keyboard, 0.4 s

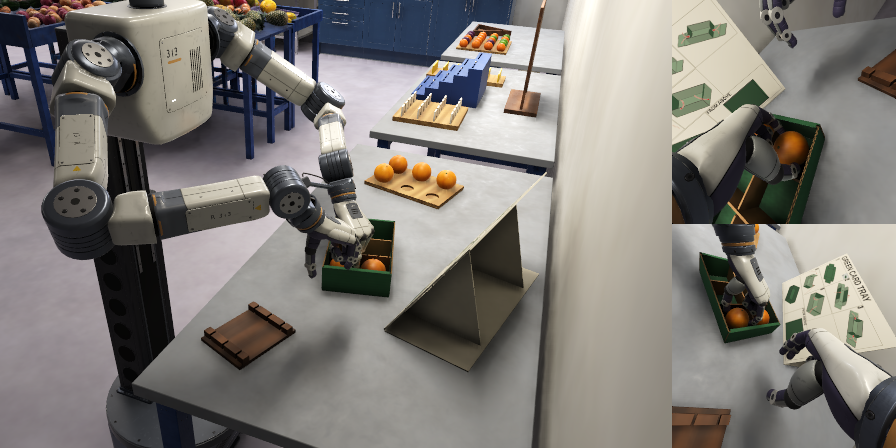R 12 621 911, 0 100 0, 85 0 53, 60, tips 15 9 124, 23 84 125, 6 84 125, -10 41 66, -22 39 60. L 47 718 1075, -14 98 -11, -61 0 79, 34, tips 15 -13 124, 15 -79 125, 7 -45 62, -10 -43 56, -22 -41 51. Base. Camera 1624, 2 50 87, 100 -4 0

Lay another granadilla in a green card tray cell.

R> x1 L> f1 s1 x14 thumb 1 9 1 index -1 -9 1
